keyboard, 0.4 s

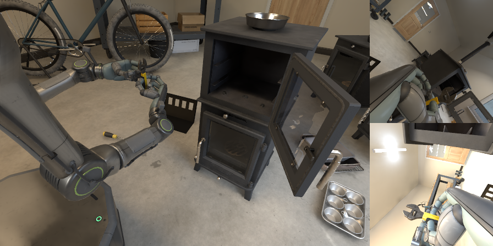R -162 336 767, -74 -44 51, 59 -5 81, 5, tips 20 38 127, 22 68 130, 7 54 74, -12 51 66, -26 50 60. L -174 319 776, 81 0 -59, -59 -1 -81, 19, tips 20 -30 128, 20 -82 130, 7 -51 88, -12 -48 78, -26 -47 71. Camera 921, 2 59 81, 100 -3 0

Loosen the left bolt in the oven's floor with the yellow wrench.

R> x5 L> a29 w22
